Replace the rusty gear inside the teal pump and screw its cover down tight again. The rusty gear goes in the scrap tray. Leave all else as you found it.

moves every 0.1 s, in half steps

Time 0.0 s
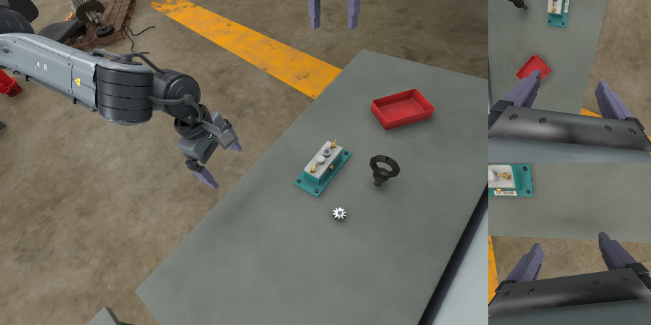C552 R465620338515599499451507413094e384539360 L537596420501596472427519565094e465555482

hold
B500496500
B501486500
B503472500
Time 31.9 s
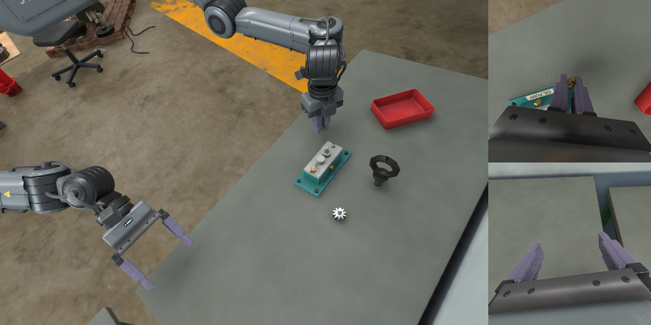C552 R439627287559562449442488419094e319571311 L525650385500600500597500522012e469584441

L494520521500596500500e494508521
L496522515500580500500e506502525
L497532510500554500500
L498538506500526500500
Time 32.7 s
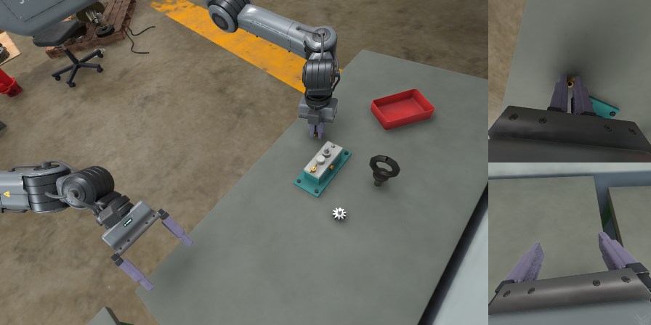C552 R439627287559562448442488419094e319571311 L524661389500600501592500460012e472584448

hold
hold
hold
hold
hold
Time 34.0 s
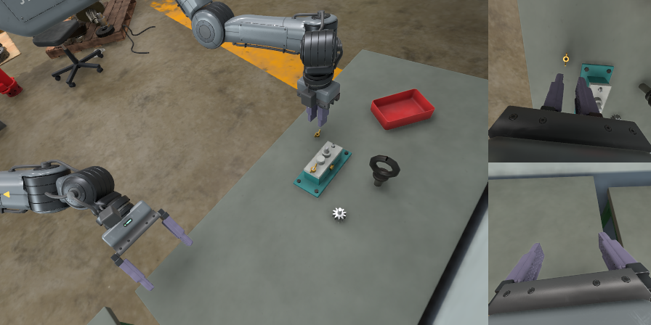C552 R439627287559562448442488419094e319571311 L523641383500600500561500421023e461585431

L491494458500604500500e506492492
L491496458500604500500e508494493
L490498457500606500500e508494493
L490498457500606500500e512490491
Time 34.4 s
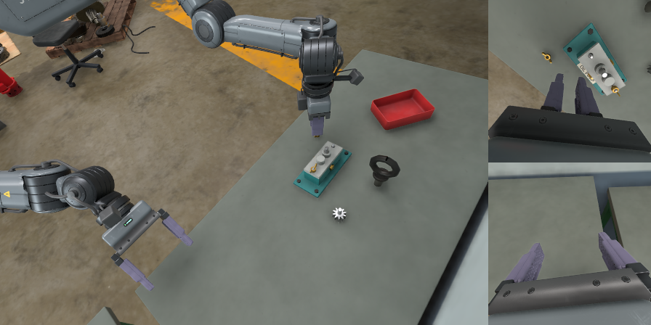C552 R439627287559562448442488419094e319571311 L521640374500600500486500401023e463583429

L491498458500606500500e520484487
L494496458500604500500e524480485
L492496457499604502500e524478485
L492496457499606502500e532470484
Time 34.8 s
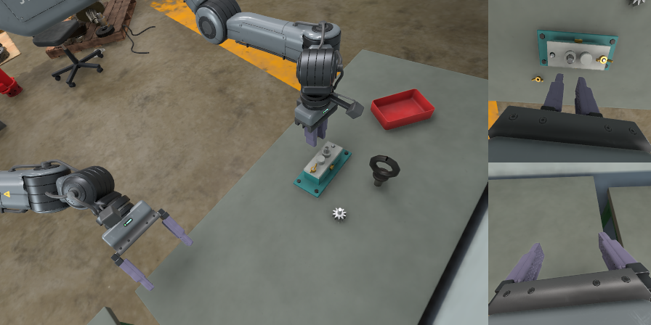C552 R439627287559562448442488419094e319571311 L519639365500600501420500441023e467579426

L491496458498606499500
L491496458498604499500
L491498458499604502500
L491498458500600503500
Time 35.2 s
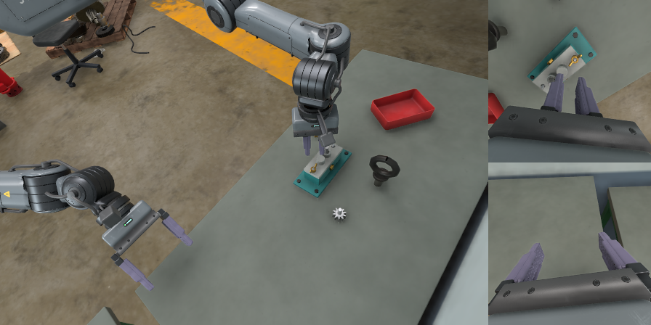C552 R439627287559562448442488419094e319571311 L517639355500600500401500517023e477570422

L493500470500574500500e530454477
L494504478500548500500e530452483
L494510485499538502500e531444478
L498514489499532502500e525442474
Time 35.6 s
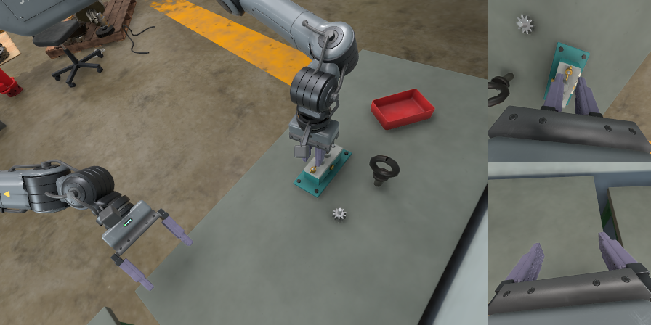C552 R439627287559562448442488419094e319571311 L515640350500600500419500558023e484558417

L498528493500520500500e510454470
L498538499500508500500e495468466
L497538500e485480466
L500528500e483490470
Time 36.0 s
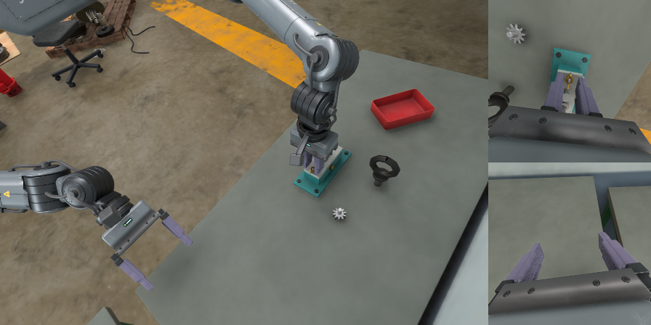C552 R439627287559562448442488419094e319571311 L515647349500600500424500565023e483550410

L500516500500502500500e489494482
Le495498494
hold
hold
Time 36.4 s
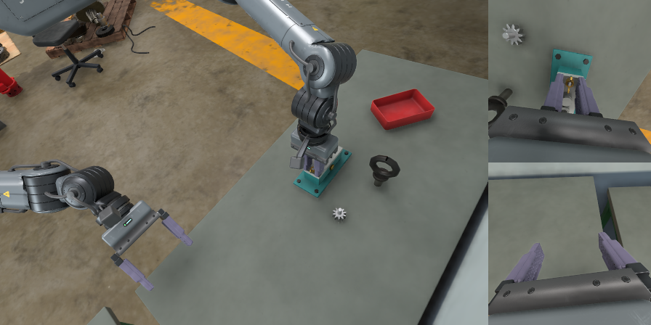C552 R439627287559562448442488419094e319571311 L516649349500600500425500566023e482550407

L500500500500500500477
L500500500500492500500
L500500500500456500500
L500500500500418500500
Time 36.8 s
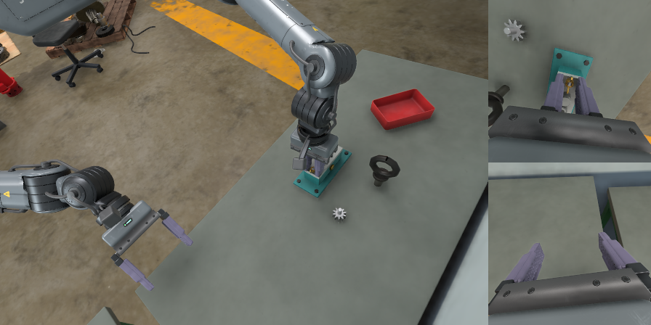C552 R439627287559562448442488419094e319571311 L515649349500600500416500555023e482550407

L500500500500400500500
L500500500500396500500
L500500500500396500500
L500500500500396500500
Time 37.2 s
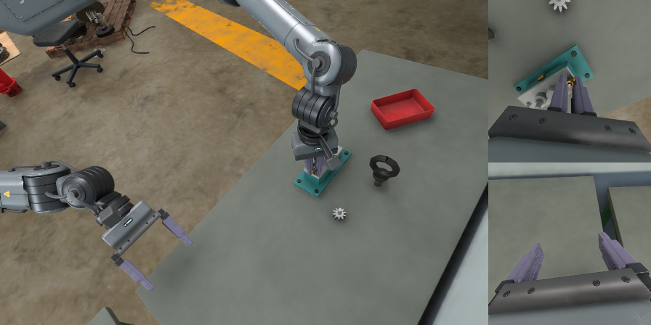C552 R439627287559562448442488419094e319571311 L516649349500600500400500490012e482552409

L500500500500396500500
L498500499500396500500
L498500499500396500500
L498500499500398500500e500522517
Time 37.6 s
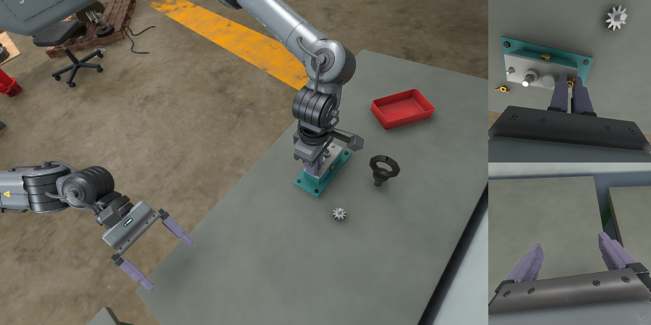C552 R439627287559562449442488419094e319571311 L516649349500600500437500422012e482554411

L498500499500398500500
L498500499500396500500
L498500499500396500500
L498500499500396500500
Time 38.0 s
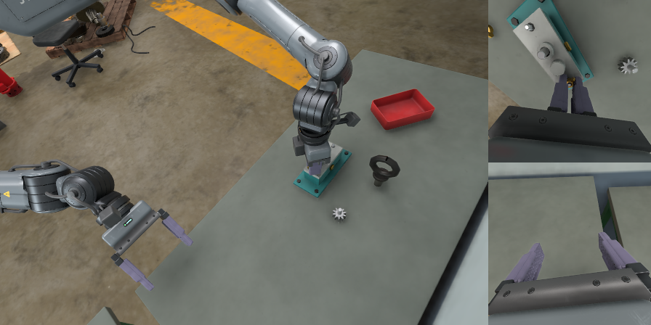C552 R439627287559562449442488419094e319571311 L516649349500600500520500402012e482559414

L498500499500396500500
L498500499500396500500
L500500497500398500500
L500500497500398500500
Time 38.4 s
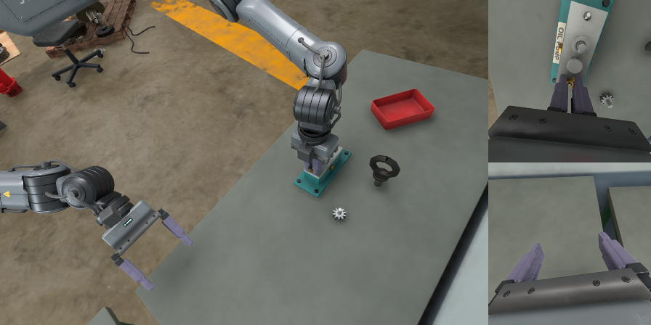C552 R439627287559562449442488419094e319571311 L516649349500600500578500437012e479563417

L500500497500396500500
L500500497500396500500
L500500497500396500500
L500500497498396499500
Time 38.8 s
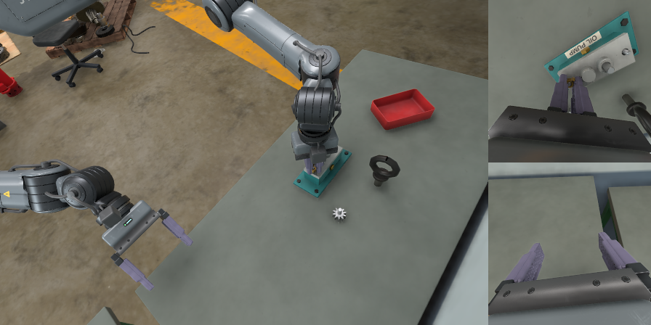C552 R439627287559562449442488419094e319571311 L515649349499600500598500521012e475570419

L500500497500396500500
L501500498500396500500
L501500498500398500500
L501500498500396500500
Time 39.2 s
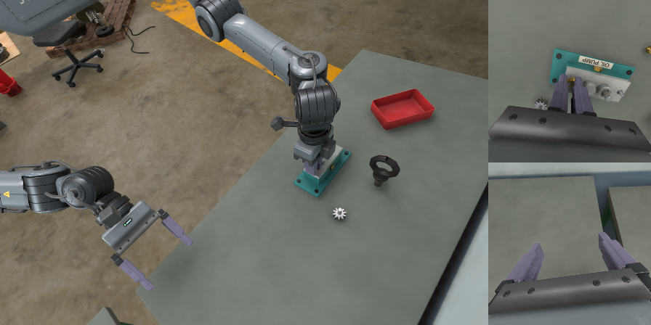C552 R438627287559562448442488419094e319571311 L515649349500600500555500584012e468576420

L501500498500396500500
L501500498500398500500
L501500498500396500500
L501500498501396498500
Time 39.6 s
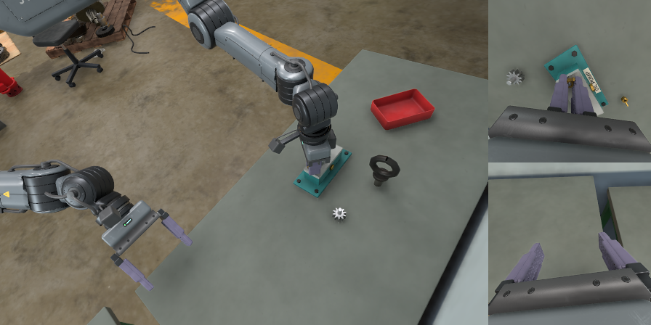C552 R438627287559562448442488419094e319571311 L515649349500600500478500598012e462579420

L501500498501398498500
L501500498500398500500
L501500498500396500500
L500500500500404500510
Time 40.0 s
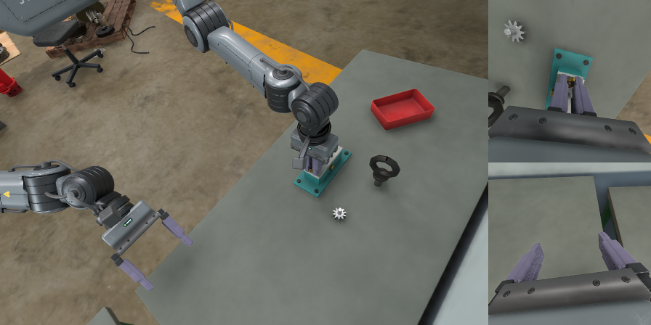C552 R439627287559562448442488419094e319571311 L515648349500600500415500553012e459580418

L500500500500442500507
L500500500500480500500
hold
L500496500
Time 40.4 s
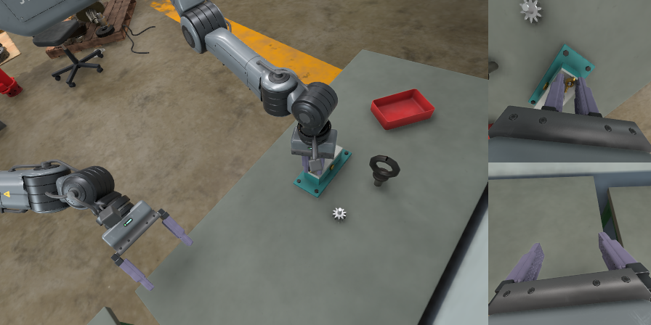C552 R439627287559562448442488419094e319571311 L515648349500600500404500529020e458579417

L501482498
L500472500
L500478500
hold
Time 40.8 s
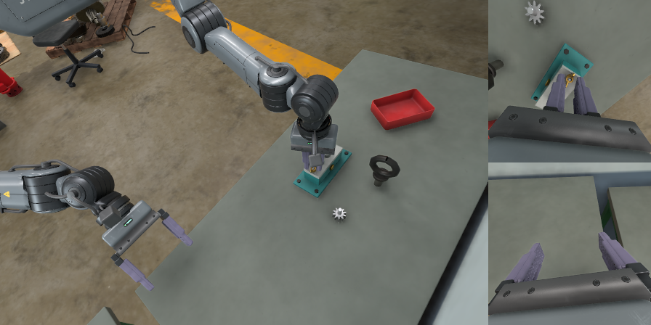C552 R439627287559562448442488419094e319571311 L516644349500600500404500529019e458580418

hold
L500500500500544500500
L500500500500588500500
L502500501500604500500
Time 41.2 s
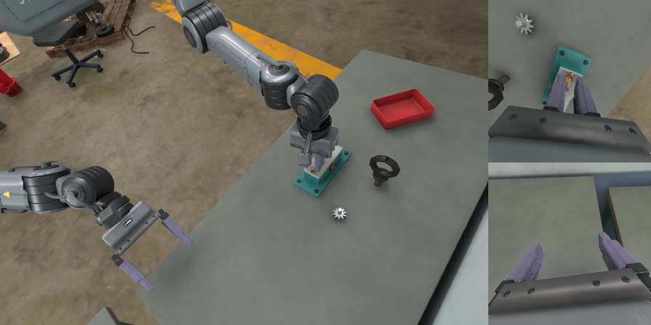C552 R439627287559562448442488419094e319571311 L515644349500600500419500559019e458580419

L502500501500606500500
L500500500500604500500
L500500500500604500500
L500500500500604500500
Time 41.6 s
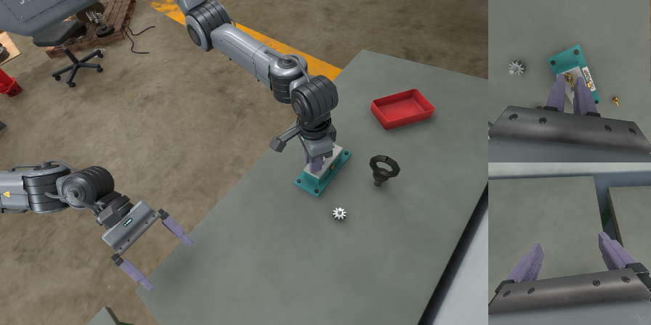C552 R439627287559562448442488419094e319571311 L515644349500600500486500599019e461580421

L500500500499604502500e526486499
L500500500500604503500
L503498500500604500500
L501500498500604500500
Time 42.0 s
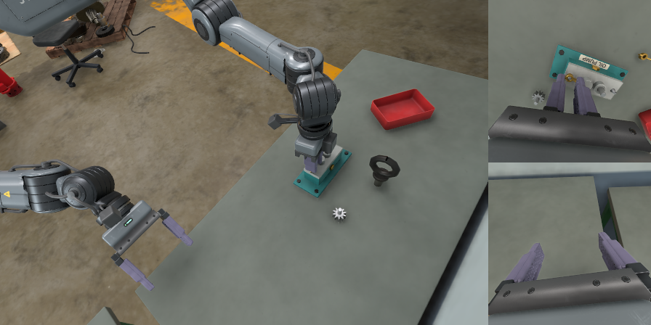C552 R439627287560562448442488419094e319571311 L516644349500600500553500585019e466577421

L500500500500604500500
L500498500500604500500
L500500500500604503500
L498500499500604503500
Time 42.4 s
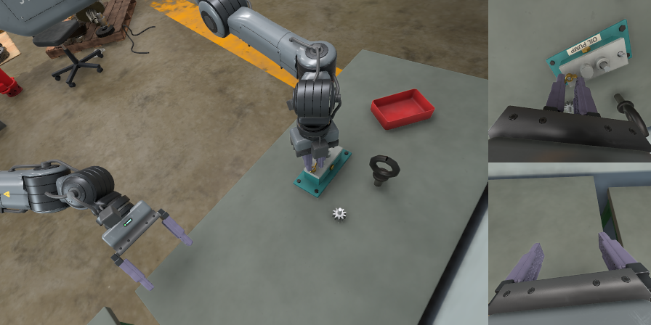C552 R439627287559562448442488419094e319571311 L516644349500600500599500511019e473571419

L500500500500602500500
L500500500500604500500
L500500500500604500500
L500498500500604500500
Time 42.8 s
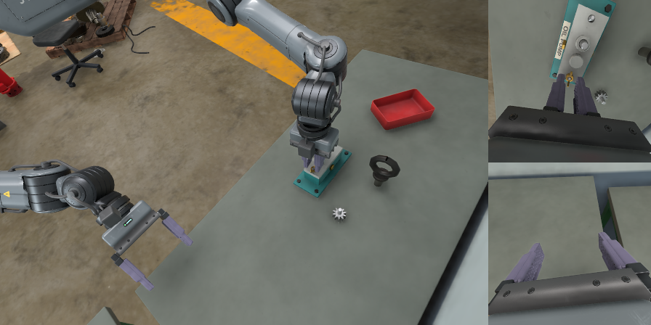C552 R439627287559562448442488419094e319571311 L515644349500600500578500437019e479565418

L500500500500604500500
L500500500500604500500
L500500500500604500500
L500500500502604501500
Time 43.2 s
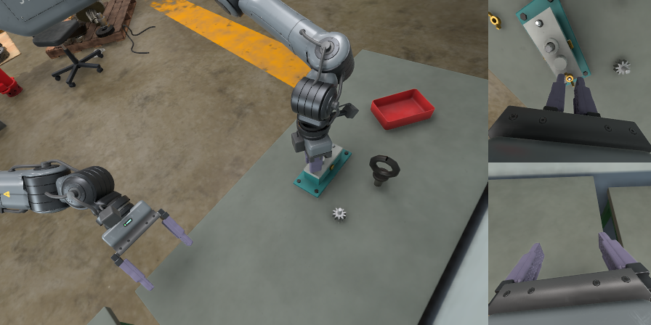C552 R439627287559562448442488419094e319571311 L515644349500600500510500400019e482559416

L500500500502604501500
L500498497499604502500
L500500500499606502500
L500500500500606500500
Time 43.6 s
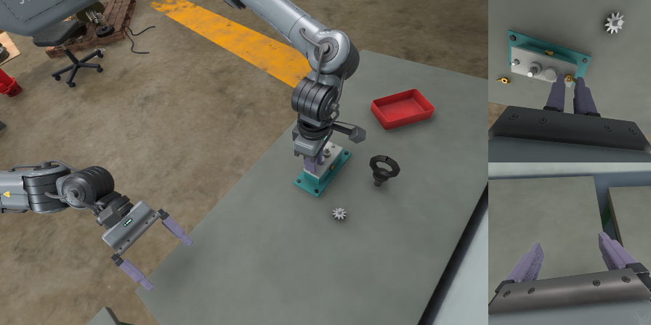C552 R439627287559562448442488419094e319571311 L515644349500600500435500424019e484555413

L500498500500604500500
L500500500500604500500
L500500500500604500500
L500500500500604500500
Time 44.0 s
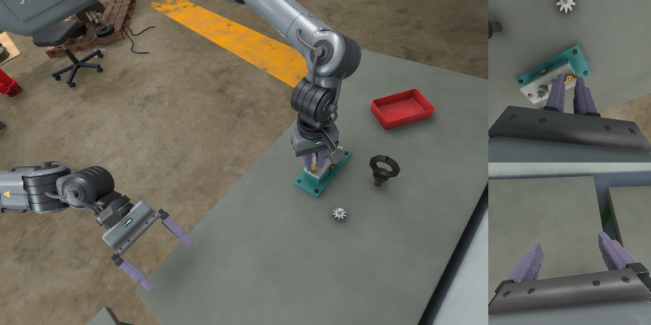C552 R439627287559562448442488419094e319571311 L516644349500600500401500483019e485552412

L498500499499598502500
L500500500499560502500
L500500500500520500500
hold
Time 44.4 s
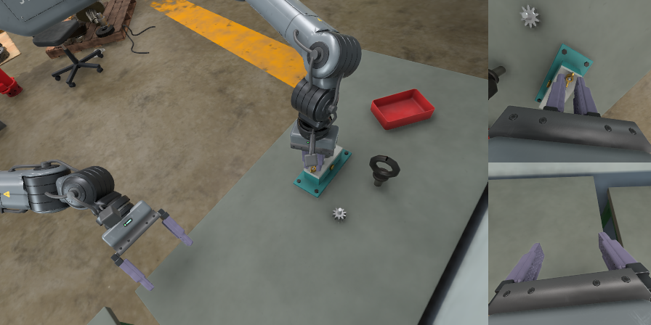C552 R439627287559562448442488419094e319571311 L516644349500600500408500539019e485550411

L500500500500500500500
L500500500
L500502500
L500516500
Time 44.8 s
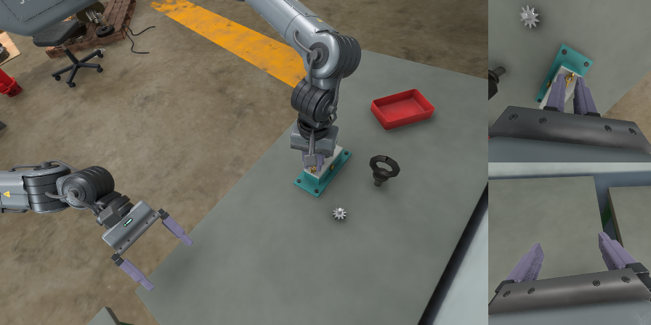C552 R439627287559562448442488419094e319571311 L516645349500600500408500539019e485550411

L500528500500492500500
L500522500500456500500
L500508500500416500491e495514506
L502502501500398500500
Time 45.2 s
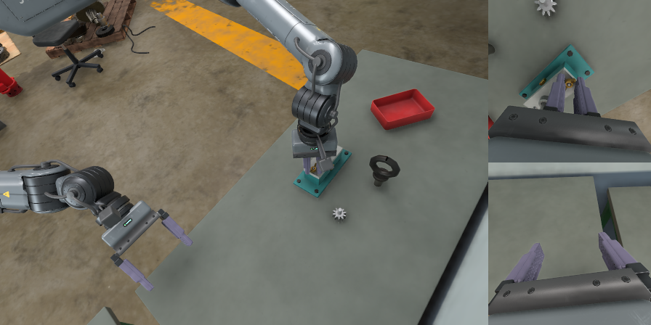C552 R439627287559562448442488419094e319571311 L516648349500600500400500497019e482552409

L500500503500396500500
L500500500501396498500
L500500500500396500500
L500500500500394500500
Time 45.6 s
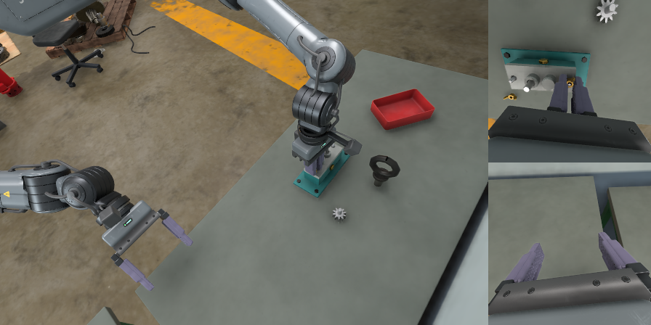C552 R439627287559562448442488419094e319571311 L516648349500600500432500427013e482555412

L500500500500394500497
L500500500500396500500
L500500500500396500500
L498500499500396500500
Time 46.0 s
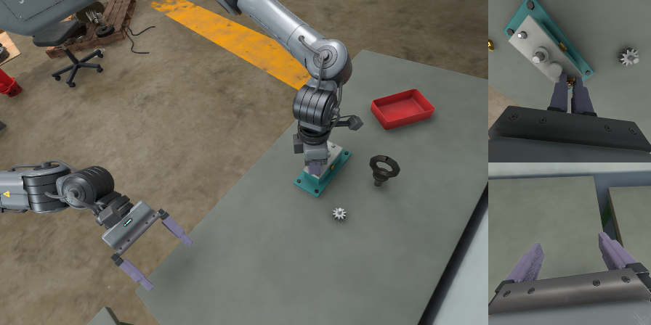C552 R439627287559562449442488419094e319571311 L516648349500600500505500400013e482558414

L498500499500394500500
L498500499500394500500e488530516
L498500499500396500500
L498500499498396499500
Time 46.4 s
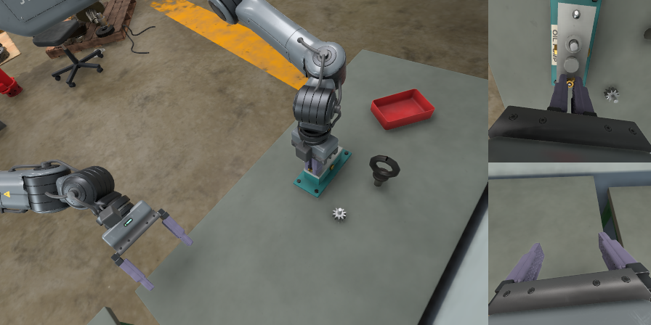C552 R439627287559562449442488419094e319571311 L516648349500600501575500434013e479564417

L500500497498396499500
L500500497500396500500
L500500497499394502500
L500500497498394499500
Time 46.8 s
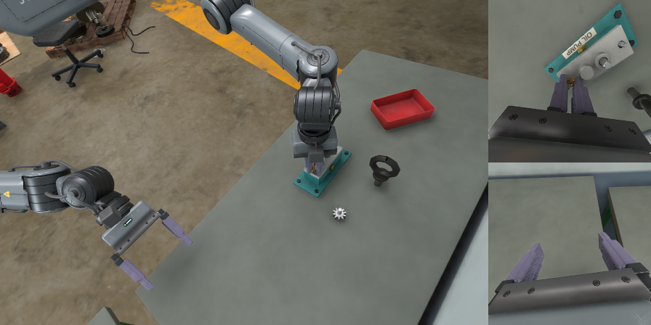C552 R439627287559562448442488419094e319571311 L515648350500600500600500508013e474570419

L501500498498396499500
L501500498500396500500
L501500498500394500500
L501500498498396499500
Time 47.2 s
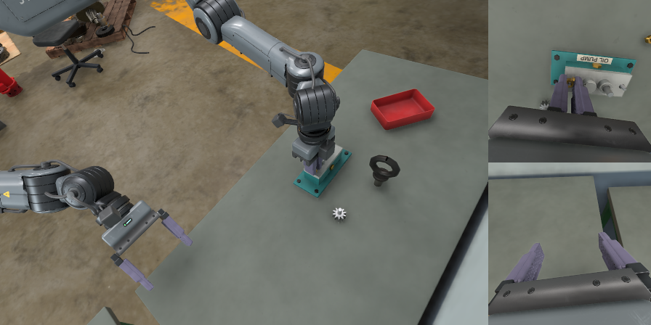C552 R438627287559562448442488419094e319571311 L515648349500600501564500577013e467576420

L501500498498396499500
L501500498500396500500
L501500498500396500500
L503500500498396499500
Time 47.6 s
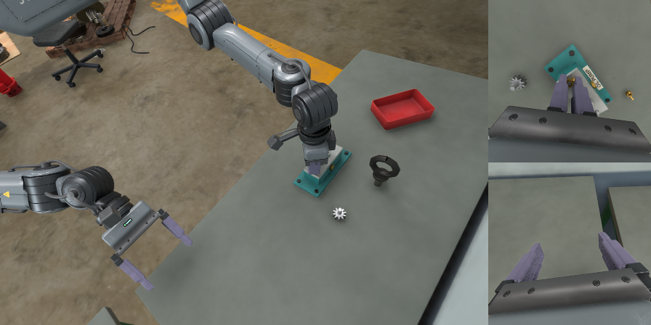C552 R439627287559562448442488419094e319571311 L515648349500600501490499599013e462579420

L503500500498396499500
L503500500500396500500
L503500500500396500506
L503500500500396500500
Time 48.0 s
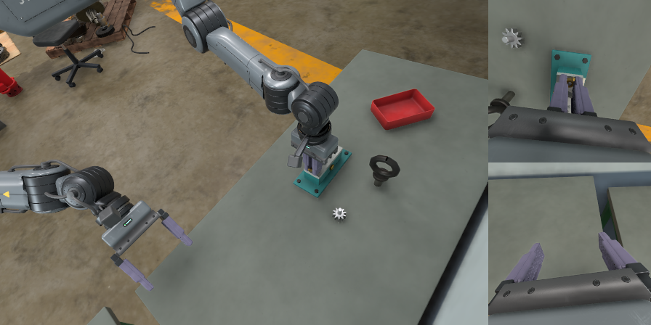C552 R439627287559562448442488419094e319571311 L515648349500600500428499570013e459580418

L502498501500402500500
L502484501500440500500
L500470500500480500500
L498478499
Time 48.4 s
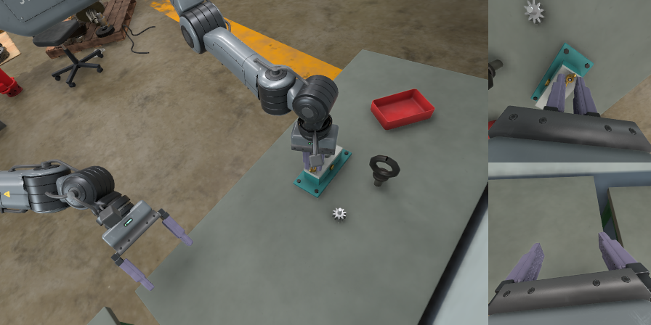C552 R439627287559562449442488419094e319571311 L516644349500600500404500529019e458579416

L498492499
hold
hold
L503500500500546500500
L503500500500592500500
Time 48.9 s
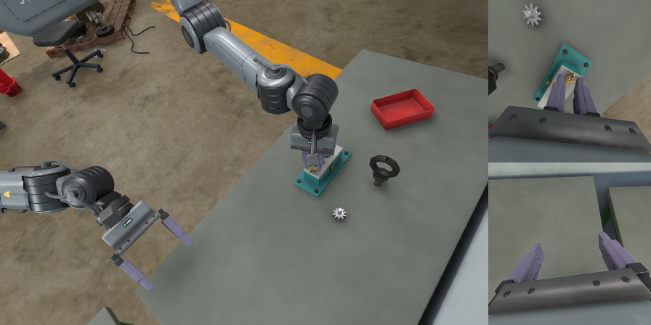C552 R439627287559562448442488419094e319571311 L516644349500600500410500543019e458579417

L500500503500608500500
L499500502500610500500
L500502500500608500500
L500502500500608500500
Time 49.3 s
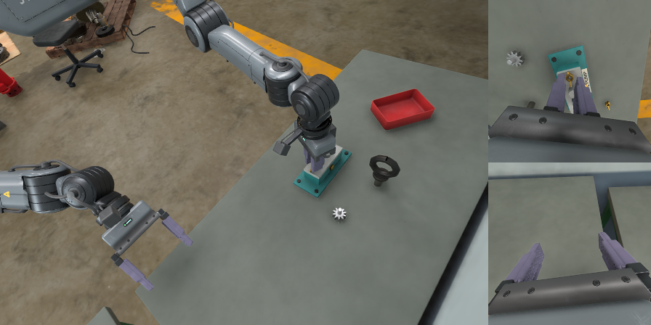C552 R439627287559562448442488419094e319571311 L516644349500600501470499596019e460580420

L500500500499608502500
L500500500499610502500e522490504
L500500500500610500500
L500498500500608500500
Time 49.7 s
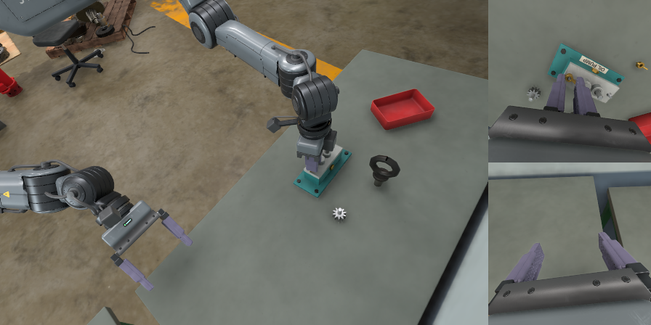C552 R439627287559562448442488419094e319571311 L516644349501600500551499586019e464579421

L500500497499608502500
L500500500502608501500
L502498501500608500500
L500500500500610500500
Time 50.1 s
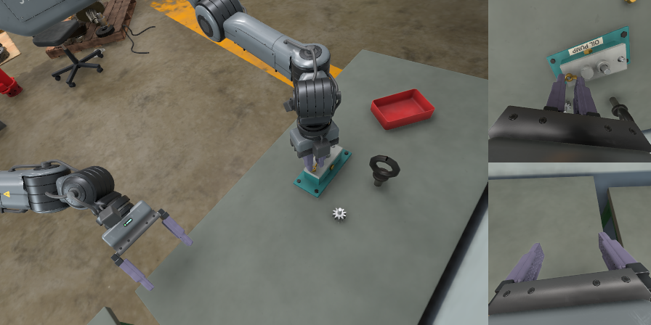C552 R439627287559562448442488419094e319571311 L516644349501600500598499521019e470575420

L500502500502610501500
L500500500502608501500
L500498500499608502500
L500500500499608502500
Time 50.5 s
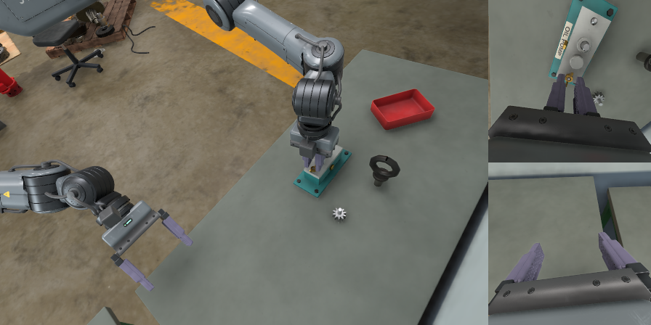C552 R439627287559562448442488419094e319571311 L516644349500600500587500450019e477568419

L500500500500608500500
L500498500500608500500
L498498499500610500500
L500500500500610500500
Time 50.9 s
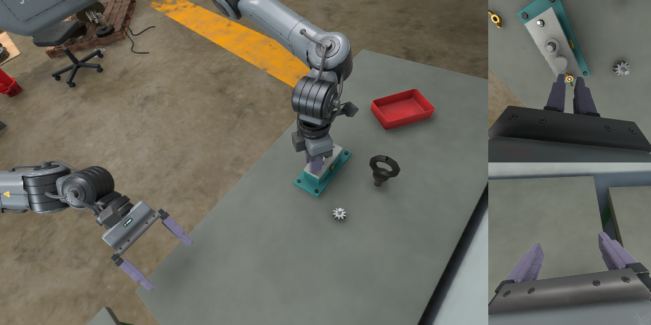C552 R439627287559562448442488419094e319571311 L516644349500600500521500402019e482561417

L500500500500608500500
L501500498500608500500
L500500500500610500500
L500500500500610500500
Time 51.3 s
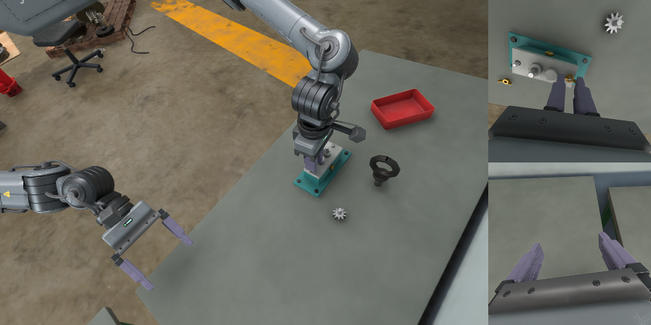C552 R439627287559562448442488419094e319571311 L516644349500600500434500425019e484556415

L500500500500608500500
L498500499500608500500
L498498499500610500500
L500500500500610500500
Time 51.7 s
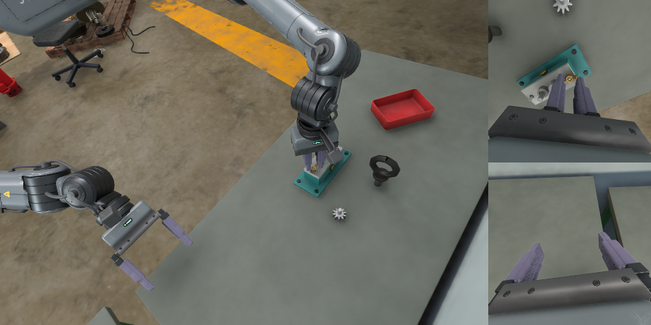C552 R439627287559562448442488419094e319571311 L515644349500600500400500498019e485553413

L502500501500610500500
L500500500500600500500
L500498500500562500500
L500500500500522500500
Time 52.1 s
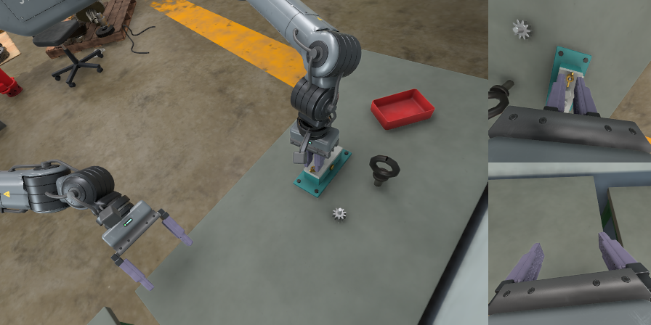C552 R439627287559562448442488419094e319571311 L516644349500600500421500562019e485550412

hold
hold
L498516499
L498532499502492501500e478510483
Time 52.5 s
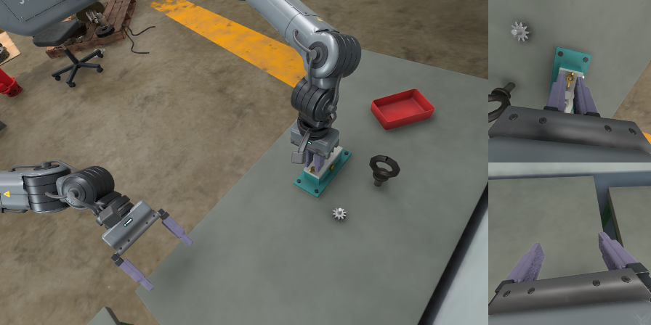C552 R439627287559562448442488419094e319571311 L516645349500600500422500563019e485550411

L497524500502456501500e482508487
L498510503500416500491
L504498498500398497500
L502500501500394500500
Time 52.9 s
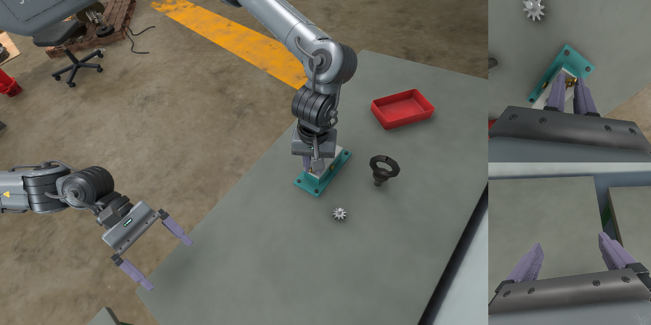C552 R439627287559562448442488419094e319571311 L516648349500600500403500525019e483553410

L498500499500394500500
L501500498500396500496
L501500498500394500496
L501500498500394500500
